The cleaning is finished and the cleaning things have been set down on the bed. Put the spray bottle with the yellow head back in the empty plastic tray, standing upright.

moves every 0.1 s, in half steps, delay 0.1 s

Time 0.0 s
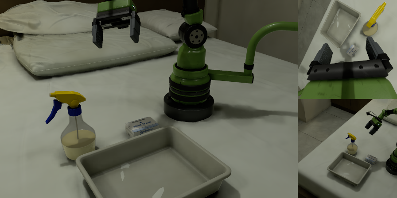C526 R476551435499573431405520523094

hold
R496502498504490506500
R490506492509476516500
R483512485517452531500
R473518479524430545500
R467524474530414553500
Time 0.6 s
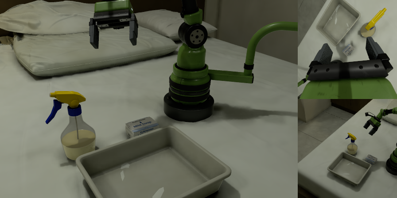C526 R474553433502578437400505502094

R463526472533406560500
R461526472533404562500
R459526472533404562500
R459526474533406562500
R459526474533406562500
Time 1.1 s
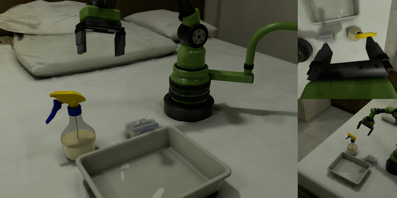C526 R466558427501592460427473437094

R457526474533406562500
R457528472533404562500
R457530472535404562500
R457530472535404562500
R461530476531410558500
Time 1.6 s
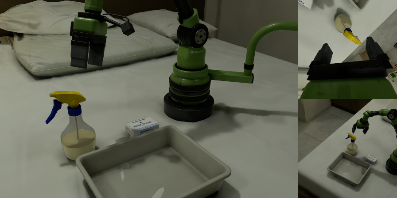C526 R457564422480595477498476403094

R467528478528420551500
R475526485522434543500
R480520489518448533500
R488514493511466523500
hold
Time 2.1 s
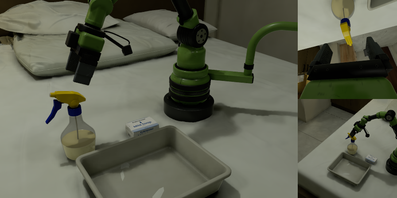C526 R452569418462590478546498411094

R498502498502494504500
hold
R500500500
hold
R500504500
R498516498
R494534496
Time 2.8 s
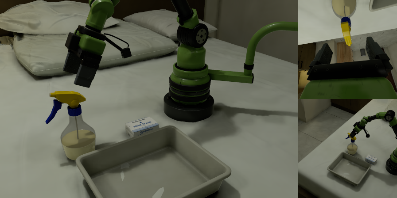C526 R452570418461590478549500413094

R486554491
R481568487
R477564487500502500500
R480554489
R484536491
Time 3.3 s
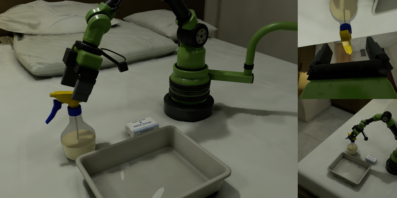C526 R449581416461590478548500413094

R490524496
R494512498
hold
hold
R500500500500500500460
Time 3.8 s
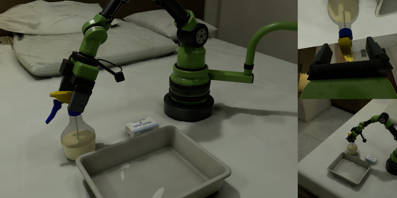C526 R447585415461590479548500412094

R500500500500500500460
R500500500500500500460
R500500500500500500460
R500500498500500500460
R500500498500500500467
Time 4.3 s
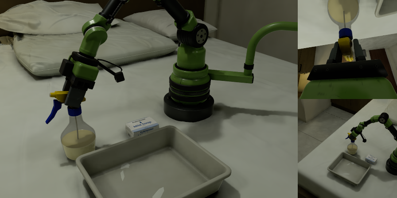C526 R447585415461590479548500412027

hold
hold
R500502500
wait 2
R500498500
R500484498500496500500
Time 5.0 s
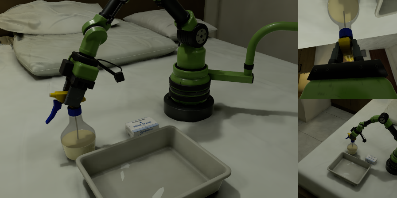C526 R447585415461590479548500412027

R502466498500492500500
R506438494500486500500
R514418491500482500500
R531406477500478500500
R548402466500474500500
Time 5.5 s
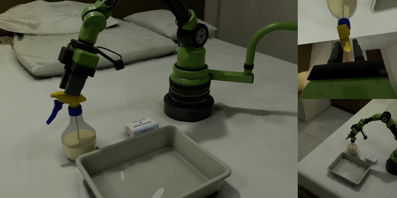C526 R449573414463590475556500417029

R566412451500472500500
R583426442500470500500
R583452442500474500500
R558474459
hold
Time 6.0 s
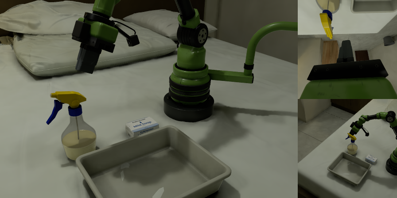C526 R464559403468590469570501429000

hold
hold
R500500502500500500540
R493506516500506500540
R486512533500512500540
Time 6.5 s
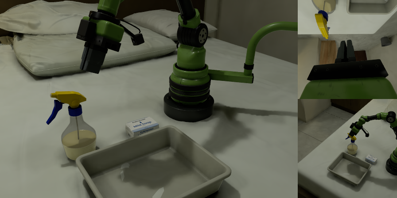C526 R464559403468590469571500429025

R475522557500520500540
R466532575500524500540
R464538576500526500529
R465540566500524500500
R472538545500520500500
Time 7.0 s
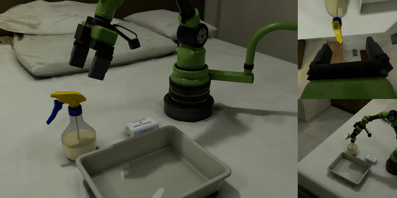C526 R458565416464589474559500419094

R477534525500516500500
R487524511
hold
R498504502
hold
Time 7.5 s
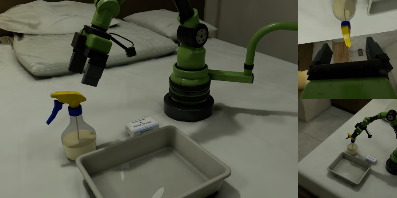C526 R455570419462589476553500415094

hold
R492518496
R482540491
R471570485500502500500
R463586480
R465586480
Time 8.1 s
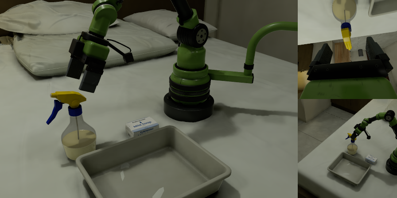C526 R452577418462589477552500415094

R469574483500502500500
R479552487
R484536491
hold
hold
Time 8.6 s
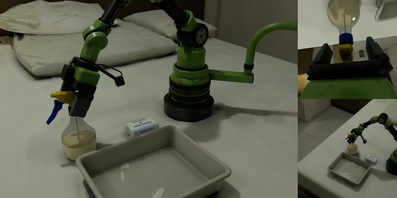C526 R447589415462590477551500414094

R498502498
R500500498500500500460
R500500500500500500460
R500500500500500500460
R500500500500500500460
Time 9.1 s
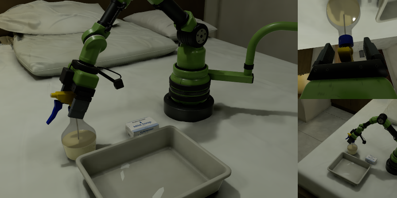C526 R446590415462590477551500414060

R500500500500500500460
R500500500500500500466
hold
hold
R500482500500496500500
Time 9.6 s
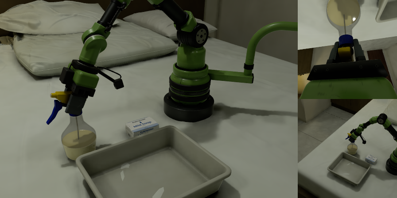C526 R446590415462590477551500414033

R502462498500492500500
R506434494500488500500
R515412489500484500500
R529398479500480500500
R546392466500476502500
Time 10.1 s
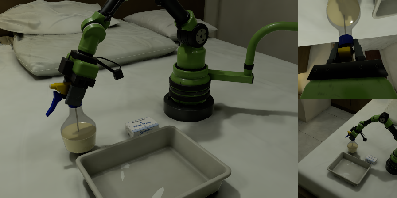C526 R448580414464590475557500418033

R566402451498474502500
R585418440498472500500
R597440430498472500500
R606460425500472500500
R612480421500472500500
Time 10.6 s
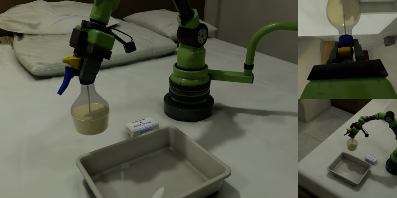C526 R463562403469589468572500430033

R614496421500472500500
R614516421500472500500
R608532425500472500500
R593546436500476498500
R572548451500480498500
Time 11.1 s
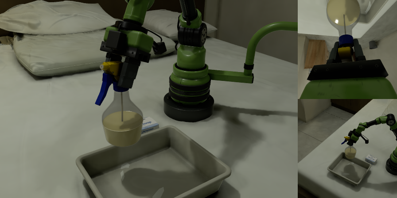C526 R486563387475589463584501445033

R545536470
R523520485500492500500
hold
hold
hold
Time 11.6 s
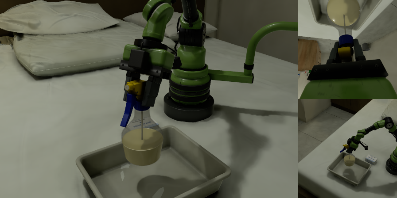C526 R493569382478590461588500452033

hold
R506516496
R514536491
R521562487
R523576485
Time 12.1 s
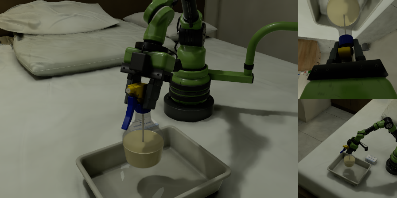C526 R494573381478589461588500452033

R519578489
R514568493
R508550496
R506536498
R502522500
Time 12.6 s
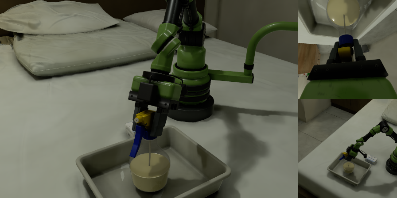C526 R497587379478589461588500452033

R502514500
hold
hold
hold
R500502500500500500540
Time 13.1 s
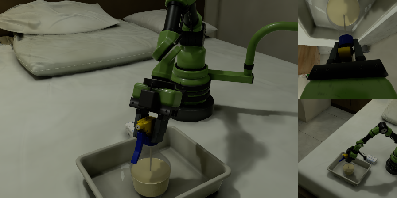C526 R498589379478589461588500452033

R500502500500500500540
R500500500500500500540
R500496502500500500527
R504482506
R507464514
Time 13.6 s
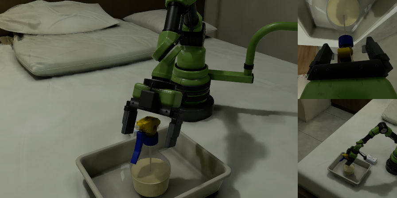C526 R498589379478590461588500452094

R513440523
R517422531502500498500
R518408533
R519404531
R515416525
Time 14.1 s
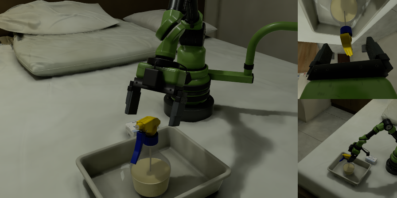C526 R500575384479590461588500452094

R511434519502500498500
R506458510
hold
hold
hold
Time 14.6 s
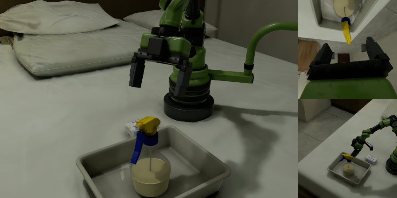C526 R502564387480590462588500452094

hold
hold
hold
hold
hold
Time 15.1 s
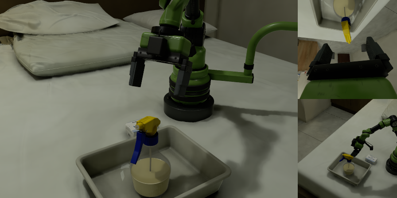C526 R502564387480590462588500452094

hold
hold
hold
hold
hold
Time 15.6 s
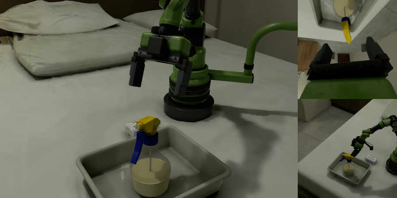C526 R502564387480590462588500452094

done
